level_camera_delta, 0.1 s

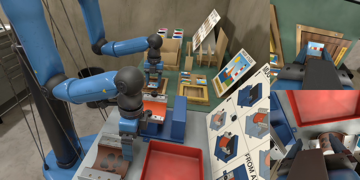R -19 445 404, 0 100 0, -22 0 -98, 94. L 86 486 856, -1 100 -1, -97 -1 24, 51. Base. Camera 521, -1 52 85, 100 3 0

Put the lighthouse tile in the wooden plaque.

R500500500 L499501502501500499498
